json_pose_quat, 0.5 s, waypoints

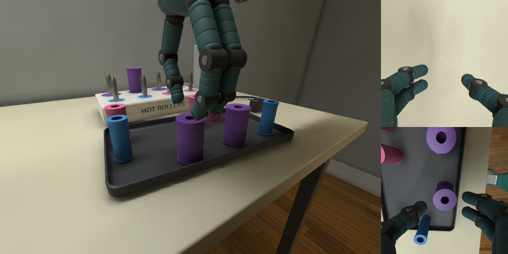R 337 -157 893, -1 -1 -100, -100 0 1, 48, tips 0 -33 145, 12 32 147, -12 32 147. L 454 269 950, 0 -2 -100, 100 0 0, 46, tips 0 32 146, 12 -31 147, -12 -31 147. Base. Head -33 24. Camera 173 -50 940, 77 -50 -41, -55 -84 0
{"right": {"position": [0.337, -0.157, 0.893], "rotation": [0.007, 0.708, -0.707, 0.001], "gripper": 0.048, "thumb": [0.000, -0.033, 0.145], "index": [0.012, 0.032, 0.147], "middle": [-0.012, 0.032, 0.147]}, "left": {"position": [0.454, 0.269, 0.950], "rotation": [0.007, 0.709, 0.705, -0.007], "gripper": 0.046, "thumb": [0.000, 0.032, 0.146], "index": [0.012, -0.031, 0.147], "middle": [-0.012, -0.031, 0.147]}, "base": [0.000, 0.000, 0.000], "head": [-0.577, 0.418]}

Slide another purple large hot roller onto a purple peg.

{"right": {"position": [0.339, -0.157, 0.861], "rotation": [0.003, 0.708, -0.707, -0.001], "middle": [-0.012, 0.031, 0.147]}}
